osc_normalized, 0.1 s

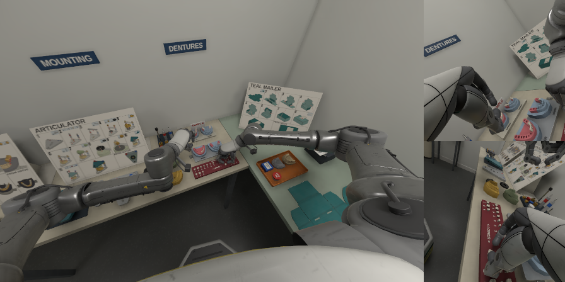R 529 -181 869, -12 6 -99, 24 97 3, 4, tips 17 36 122, 19 66 124, 7 47 80, -10 43 71. L 575 -20 1023, 45 -26 -86, -74 44 -52, 0, tips 18 -39 122, 19 -63 124, 7 -47 80, -11 -43 71. Base. Head -12 48. Camera 133 -18 1525, 65 -14 -75, -21 -98 0

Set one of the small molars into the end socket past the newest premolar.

[0.000, -0.001, -0.006, -0.004, 0.000, 0.008, 0.92, 0.000, 0.000, 0.000, 0.000, 0.000, 0.000, 0.000, 0.000, 0.000, 0.000, 0.000, 0.000, 0.000, 0.000, 0.000, 0.000, 0.000, 0.000, 1.00, 0.000, 0.000, 0.000, 0.000, 0.000, 0.000, 0.000, 0.000, 0.000, 0.000, 0.000, 0.000, 0.000, 0.000, 0.000, 0.000, 0.000]
